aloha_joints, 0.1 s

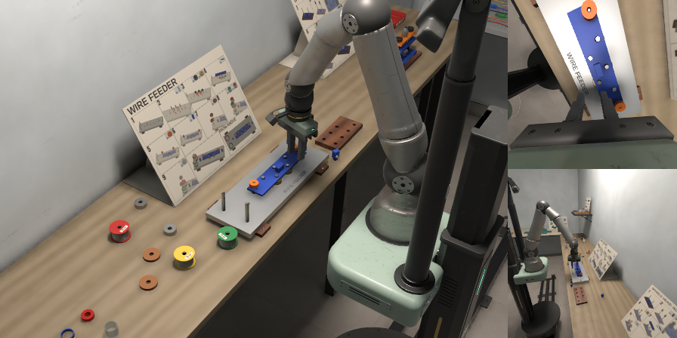R joints -11 17 -27 132 15 33 78, 392 -84 99, 0 1 -100, 96 -27 0, 30. Torso joints 501. Base. Camera -342 1155 1201, 45 -63 -63, -82 -58 0
[-0.187, 0.302, -0.469, 2.308, 0.258, 0.578, 1.359, 0.27, 0.501, 0.000, 0.000, 0.000]

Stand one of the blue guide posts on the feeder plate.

[-0.075, 0.304, -0.501, 2.312, 0.270, 0.572, 1.258, 0.27, 0.501, 0.000, 0.000, 0.000]
